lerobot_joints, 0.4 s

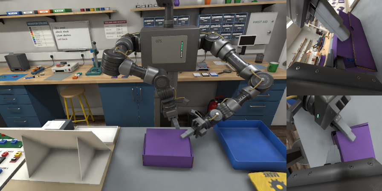R joints 90 7 -111 105 -52 -18 95, 478 30 114, 19 32 -93, 98 -7 18, 0. L joints 58 37 -113 99 29 -4 -19, 538 52 101, 53 -83 -20, -28 5 -96, 7. Torso joints 891. Base. Camera 1164 -74 673, -88 -9 -47, -7 100 -5
{"right_j1.pos": 89.6, "right_j2.pos": 7.2, "right_j3.pos": -110.8, "right_j4.pos": 104.5, "right_j5.pos": -51.6, "right_j6.pos": -18.4, "right_j7.pos": 94.8, "right_grip.pos": 0, "left_j1.pos": 57.9, "left_j2.pos": 37.4, "left_j3.pos": -112.7, "left_j4.pos": 99.4, "left_j5.pos": 29.3, "left_j6.pos": -4.5, "left_j7.pos": -18.6, "left_grip.pos": 6, "t1.pos": 891.3, "forward.pos": 0.0, "left.pos": 0.0, "turn_left.pos": 0.0}

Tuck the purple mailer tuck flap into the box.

{"right_j1.pos": 95.1, "right_j2.pos": 8.8, "right_j3.pos": -110.3, "right_j4.pos": 96.8, "right_j5.pos": -55.0, "right_j6.pos": -2.6, "right_j7.pos": 88.9, "right_grip.pos": 0, "left_j1.pos": 58.9, "left_j2.pos": 37.3, "left_j3.pos": -114.4, "left_j4.pos": 99.4, "left_j5.pos": 30.3, "left_j6.pos": -4.6, "left_j7.pos": -17.9, "left_grip.pos": 0, "t1.pos": 889.8, "forward.pos": -0.1, "left.pos": 0.0, "turn_left.pos": 0.0}
